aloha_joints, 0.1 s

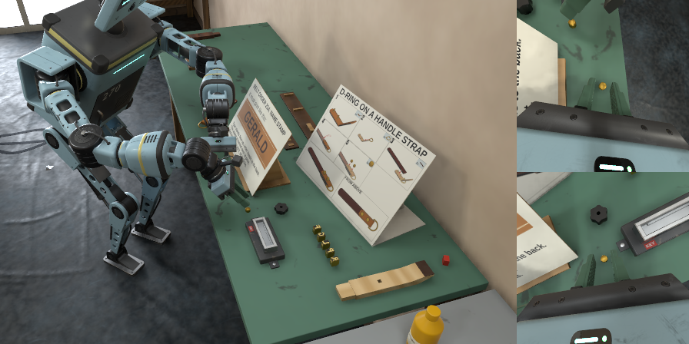R joints 111 34 -74 57 -98 56 -9, 774 -267 51, 54 29 -79, 48 -88 1, 28. L joints 115 -9 -88 51 -96 49 -3, 643 -190 36, 30 -55 -78, -88 -48 0, 28. Torso joints 338. Base. Camera 1265 -1156 967, -35 70 -63, 89 45 0
[2.007, -0.152, -1.538, 0.883, -1.669, 0.860, -0.044, 0.25, 1.936, 0.587, -1.286, 0.991, -1.717, 0.975, -0.150, 0.25, 0.338, 0.000, 0.000, 0.000]

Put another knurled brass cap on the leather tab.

[1.983, -0.174, -1.542, 0.843, -1.670, 0.842, -0.057, 0.25, 1.936, 0.587, -1.286, 0.991, -1.717, 0.976, -0.150, 0.25, 0.338, 0.000, 0.000, 0.000]
